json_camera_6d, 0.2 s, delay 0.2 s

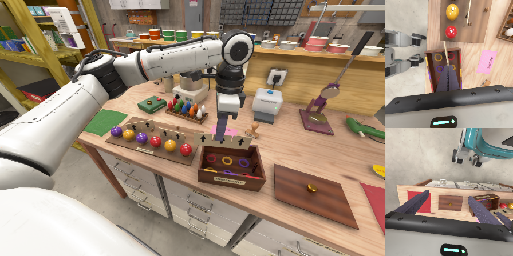R 337 80 111, 0 76 64, -88 -30 36, 128. L 90 28 456, -1 76 65, 12 -64 76, 2. Base. Camera 464, 0 -76 -64
{"right": {"position": [0.337, 0.080, 0.111], "rotation": [-0.467, 0.570, -0.676, -0.884, -0.301, 0.358], "gripper": 0.128}, "left": {"position": [0.090, 0.028, 0.456], "rotation": [-0.993, -0.079, 0.085, 0.116, -0.643, 0.757], "gripper": 0.002}, "base": [0.000, 0.000, 0.000]}

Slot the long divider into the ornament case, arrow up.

{"right": {"position": [0.336, 0.080, 0.112], "rotation": [-0.468, 0.570, -0.676, -0.884, -0.301, 0.357], "gripper": 0.128}, "left": {"position": [0.121, 0.056, 0.443], "rotation": [-0.993, -0.076, 0.088, 0.116, -0.641, 0.759], "gripper": 0.000}, "base": [0.000, 0.000, 0.000]}
